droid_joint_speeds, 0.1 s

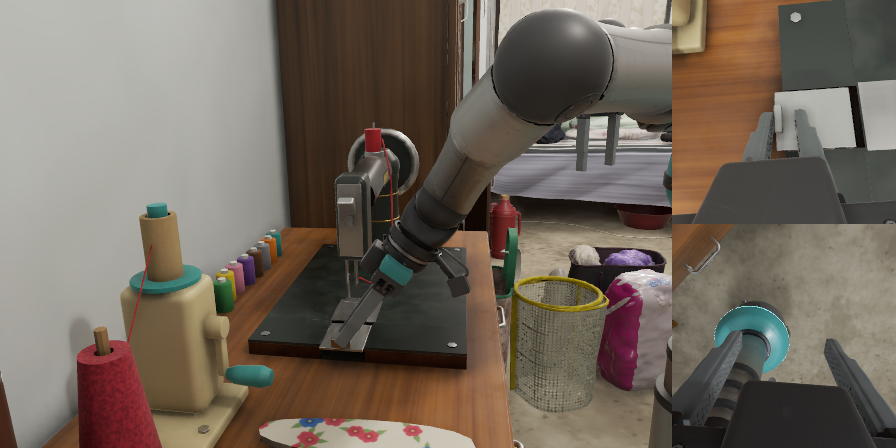R joints 91 49 -76 127 -81 101 -101, 310 -130 201, 0 0 -100, 0 -100 0, 80. L joints 60 106 -99 128 28 -54 99, 263 488 44, 39 42 -82, 72 -69 -2, 20. Torso joints 184. Camera -337 868 396, 82 -51 -27, -54 -84 -4

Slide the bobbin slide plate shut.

[0.00, 0.00, 0.00, 0.00, 0.00, 0.00, 0.00, 0.00, 0.01, -0.06, 0.03, -0.01, 0.03, -0.06, 0.00, 0.75, 0.000]
